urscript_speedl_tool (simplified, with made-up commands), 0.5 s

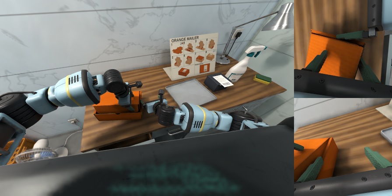R 23 478 390, -29 48 83, 95 3 32, 110. L -87 451 347, 21 95 23, 8 22 -97, 80. Base. Head -8 50. Camera 574, 0 77 64, 100 0 0

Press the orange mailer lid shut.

right: speedl(in_tool([0.022, 0.014, -0.026, 0.00, 0.00, 0.00]), a=5)
right: rq_move(0)
left: speedl(in_tool([-0.015, 0.038, 0.018, -0.19, 0.00, -0.01]), a=5)
left: rq_move(11)
set_base([0.000, 0.000, 0.000])
set_head([0.00, 0.00])
